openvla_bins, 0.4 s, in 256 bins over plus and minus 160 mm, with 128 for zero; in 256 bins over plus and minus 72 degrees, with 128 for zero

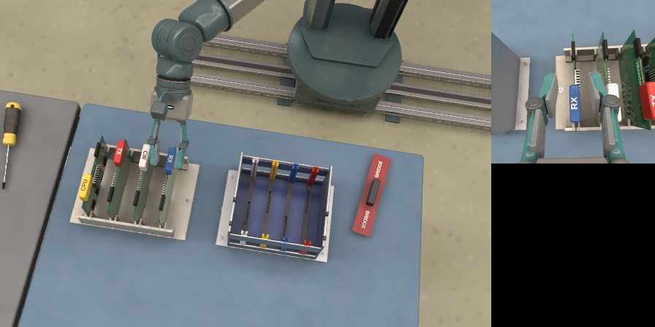R -152 -11 1100, -13 93 35, -99 -15 4, 36. Base. Camera 1182, 4 -38 -92

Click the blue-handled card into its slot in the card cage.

127 136 148 128 128 128 94 128 128 128
